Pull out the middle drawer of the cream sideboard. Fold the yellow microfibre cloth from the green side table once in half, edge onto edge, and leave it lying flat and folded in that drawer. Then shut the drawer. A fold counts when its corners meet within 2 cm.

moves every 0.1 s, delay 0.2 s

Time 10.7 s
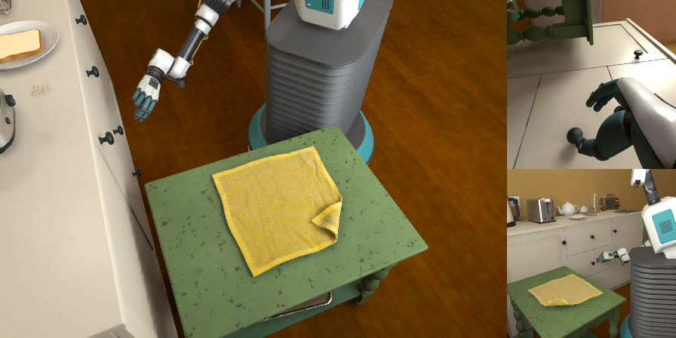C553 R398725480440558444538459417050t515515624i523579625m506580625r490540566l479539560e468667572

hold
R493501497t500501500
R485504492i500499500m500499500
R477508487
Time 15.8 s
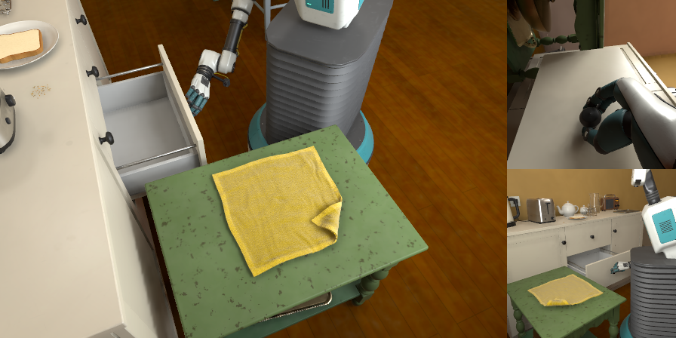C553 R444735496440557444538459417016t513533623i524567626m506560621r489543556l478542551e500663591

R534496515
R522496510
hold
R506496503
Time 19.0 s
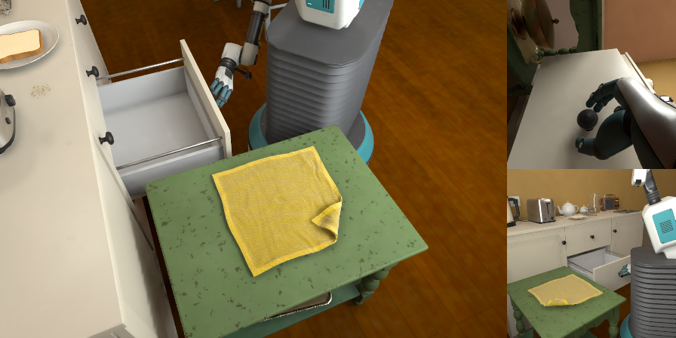C553 R463733505440557444538459417048t515515624i523578625m506578625r490540566l479539559e514657596

R534475492494486500500
R532472475493481501500
R530472463492477502500
R527474457492476503500
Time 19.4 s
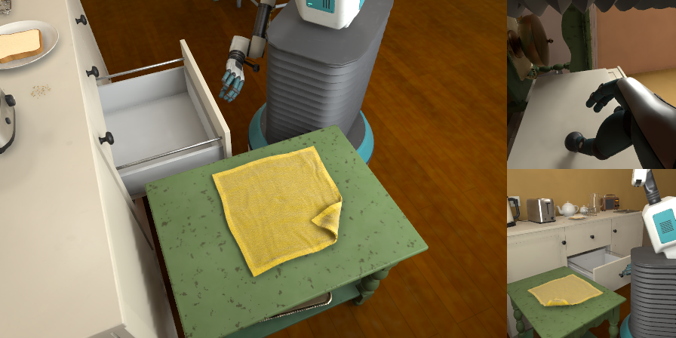C553 R476724502449553432550454427048t515515624i523578625m506578625r490540566l479539559e517652599

R525475454493475504500
R523476452494475506500
R522476450495474507500
R521476450496475509500
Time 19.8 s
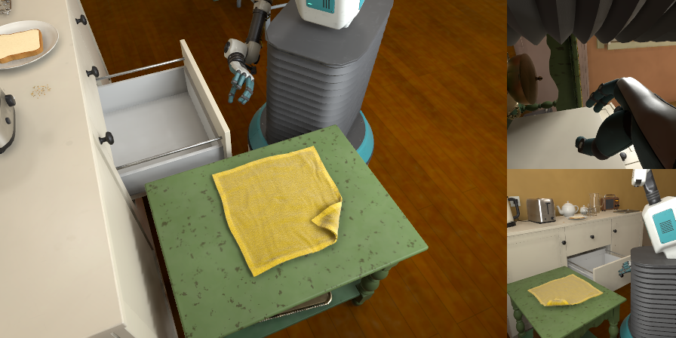C553 R487714485471544415572451451048t515515624i523578625m506578625r490540566l479539559e512660594

R519475448497475511500
R517475447499476512500
R514475446501477514500
R511474445502478516500
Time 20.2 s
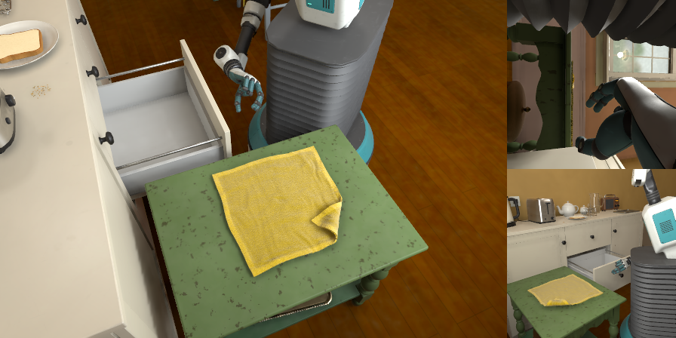C553 R495705465494538408589461478048t515515624i523578625m506578625r490540566l479539559e503673582

R506475444505481517500
R502475442509485517500
R495476442514491515500
R490477442518496513500
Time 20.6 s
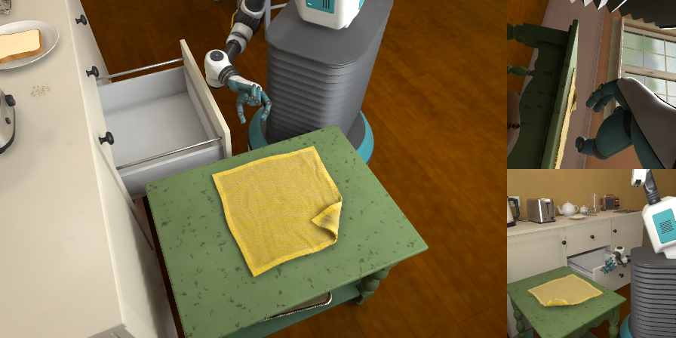C553 R499697444509544411598482501048t515515624i523578625m506578625r490540566l479539559e493687557

R483479442524502509500
R478481444529506506500
R475485450532510501500
R475490456533512497500
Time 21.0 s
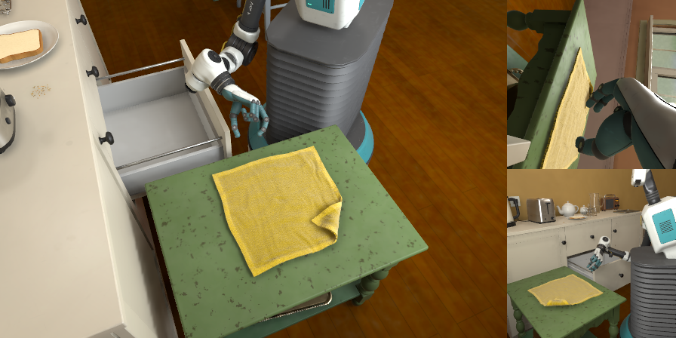C553 R493691422502569428600495498048t515515624i523578625m506578625r490540566l479539559e487691520

R476494464533514495500
R477496470532515494500
R479498475530515495500
R481499479527514495500
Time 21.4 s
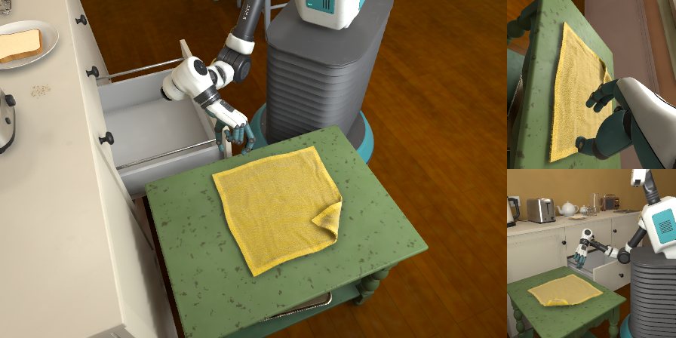C553 R483690409497593464597495478048t515515624i523578625m506578625r490540566l479539559e481681491

R486499485521511496500
R491499491515508498500
R496499496
R499498499502502500500
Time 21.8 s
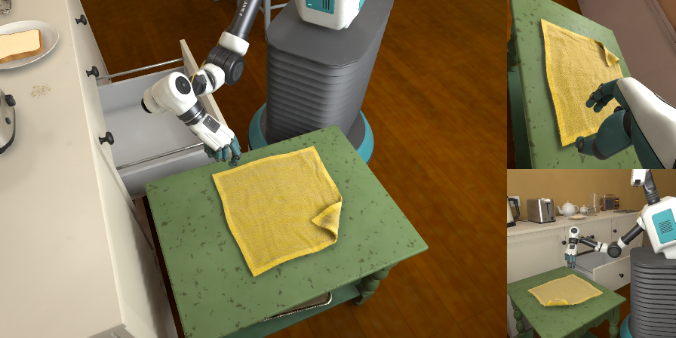C553 R477690403499600495593499462048t515515624i523578625m506578625r490540566l479539559e477671478

hold
hold
hold
Rt500499500i500501500m500499500
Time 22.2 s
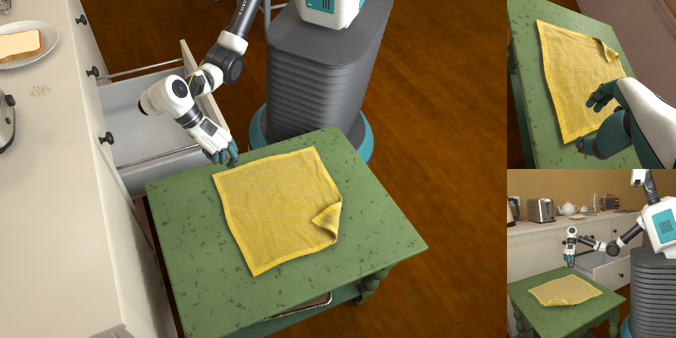C553 R476690403499600497592499461048t515515624i523578625m506578625r490540566l479539559e477670478

Rt500493501i499508501m500490497
Rt500484501i496518501m499472479
Rt500477499i495520500m500468460
Rt500480497i494518497m501479461
Ri495510497m501493472
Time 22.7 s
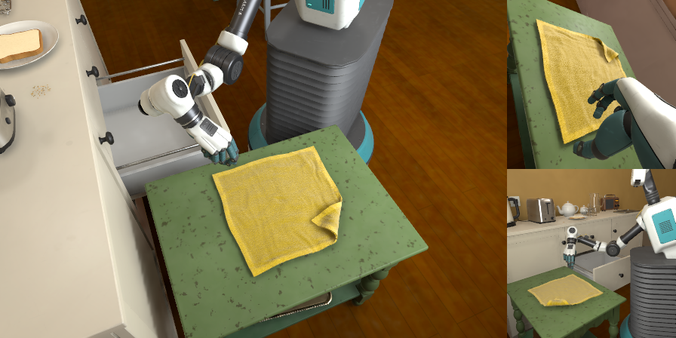C553 R476690403499600497592499461058t515500625i520596627m505550603r490540566l479539559e477671478

Rm500498490
Rt500498500i499503499m500500494
hold
hold
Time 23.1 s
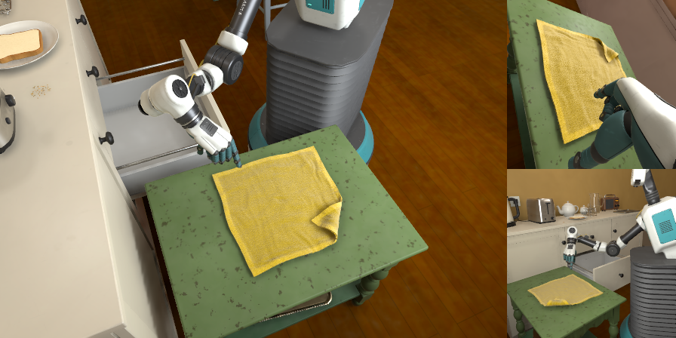C553 R476690403499600497592499461071t515488623i515605624m506543576r490540566l479539559e477671478

R501505499501500500500t500513502i500494502
R500513497t500512502i500489502
R500521496502500499500t500513500i500488501
R500524496t500509500i500489500
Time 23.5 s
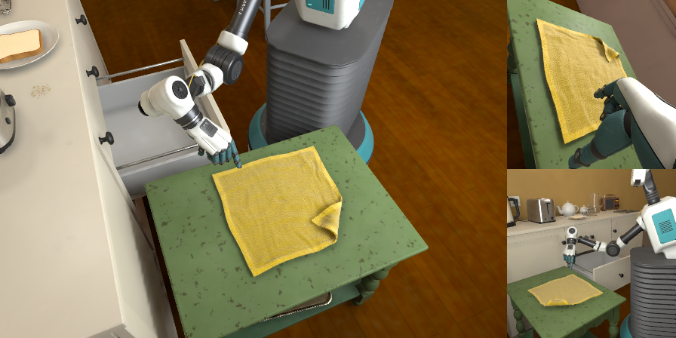C553 R476693402500600498592500461060t515497625i515599626m506544574r490540566l479539559e477671478

R501521497t500510499i500490499
R501515498t500512500i500489500
R501507499500500500500t500512500i500488500
Rt500511500i500488500
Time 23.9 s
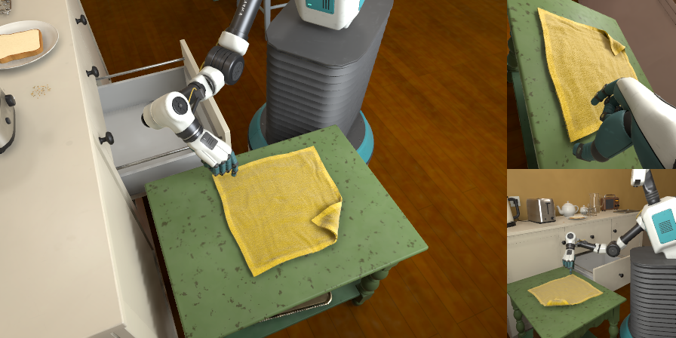C553 R476701401500600499592499461040t515510624i515585625m506544574r490540566l479539559e478671478

Rt500503500i500495500
R501498500t501515497i501485497m500500498r500501498l500500498
Rt500502500i500497500m500499500r501500500l500500501
Rt500501500i500497500m500500501r500500501l500500501
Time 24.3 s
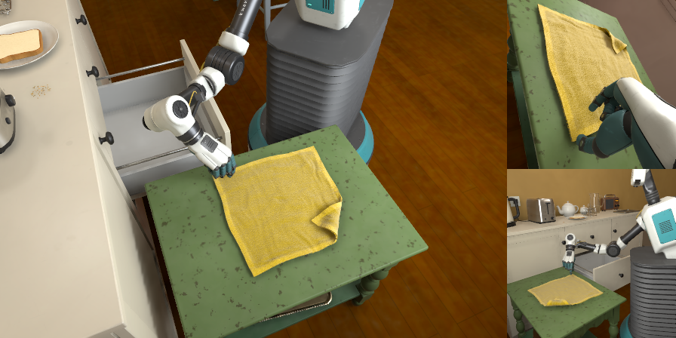C553 R476702401501600499592499461023t515521624i516572625m506544574r490540566l479539559e478671478

Ri499504501r500500501
hold
hold
Ri500501500
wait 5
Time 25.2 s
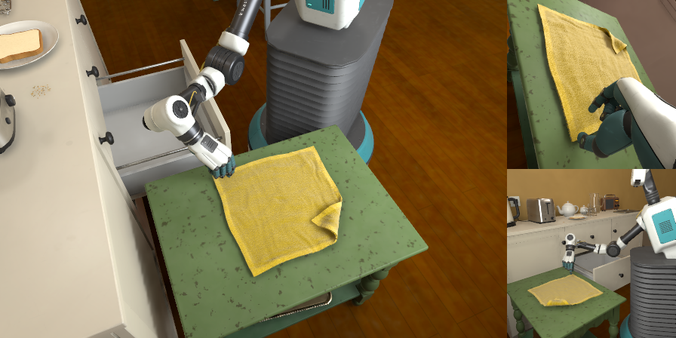C553 R476702401501600499592499461021t515522624i515572625m506544575r490540566l478539560e478671478

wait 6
R501499500
R501506500
R501513500
R501517500
R501515500
R501509500
hold
